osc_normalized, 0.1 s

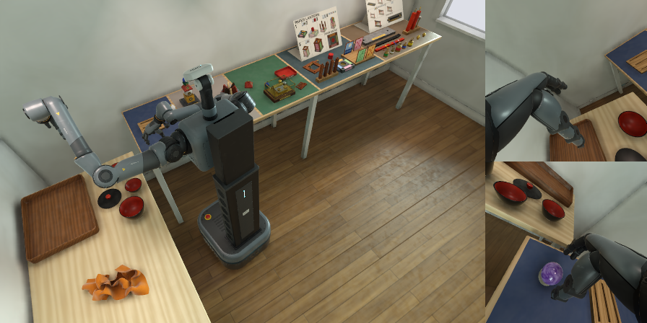R 425 190 89, 1 0 -100, 40 92 0, 76, tips 16 0 123, 28 93 125, 6 93 125, -13 40 67. L 432 568 417, 0 0 -100, -100 0 0, 96, tips 17 13 122, 29 -106 123, 6 -107 125, -18 -107 121. Base. Camera -844 461 1300, 52 -36 -78, -62 -78 -5

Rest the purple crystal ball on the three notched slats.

[-0.009, 0.015, -0.040, 0.000, 0.000, 0.000, -0.50, -0.001, 0.025, 0.000, -0.003, -0.013, 0.000, 0.000, -0.023, 0.000, 0.000, 0.000, 0.000, 0.000, 0.000, 0.000, 0.000, 0.000, 0.000, -1.00, 0.000, 0.000, 0.000, 0.000, 0.000, 0.000, 0.000, 0.000, 0.000, 0.000, 0.000, 0.000, 0.000, 0.000, 0.000]
